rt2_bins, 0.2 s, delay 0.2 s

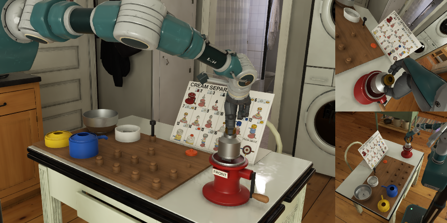R 412 -579 1001, 1 0 -100, 92 39 1, 41, tips 15 19 124, 23 74 125, 7 75 125, -10 40 66, -22 39 59. Camera -517 -962 1329, 80 53 -27, 56 -83 2

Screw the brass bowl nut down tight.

0 128 128 128 128 128 126 171 128 134 128 128 123 128 128 124 128 128 128 128 128 128 128
